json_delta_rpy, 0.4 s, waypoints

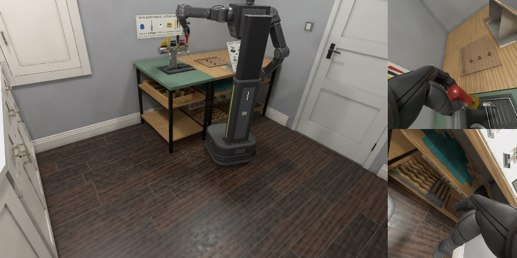R 164 -299 660, -7 -19 -98, 99 13 -10, 81, tips 13 -10 103, 18 89 104, 3 90 105, -11 90 102, -24 88 86. L 575 344 1079, -2 2 -100, -74 67 3, 20, tips 12 -21 104, 21 -56 106, 5 -51 104, -8 -34 51, -18 -33 46. Base. Camera -1683 952 1515, 80 -26 -55, -28 -96 5

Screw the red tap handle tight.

{"right": {"thumb": {"thumb_x": -0.1, "thumb_y": 0.1, "thumb_z": 0.0}, "index": {"index_x": 0.1, "index_y": -0.1, "index_z": 0.0}, "middle": {"middle_x": -0.1, "middle_y": -0.1, "middle_z": 0.0}, "ring": {"ring_x": -0.1, "ring_y": -0.1, "ring_z": 0.0}, "little": {"little_x": 0.0, "little_y": -0.1, "little_z": 0.0}}, "left": {"position": {"x": 1.0, "y": -2.2, "z": 0.7}, "rotation": {"roll": -1.4, "pitch": -0.8, "yaw": -44.6}, "grip": 0.06, "thumb": {"thumb_x": 2.2, "thumb_y": -21.4, "thumb_z": -6.8}, "index": {"index_x": -2.6, "index_y": 15.3, "index_z": -4.9}, "middle": {"middle_x": -0.3, "middle_y": 8.3, "middle_z": -3.6}, "ring": {"ring_x": 0.0, "ring_y": 0.1, "ring_z": -2.5}, "little": {"little_x": -0.1, "little_y": -1.0, "little_z": -2.5}}, "base": {"forward": -0.1, "left": 0.0, "turn_left": 0.0}}
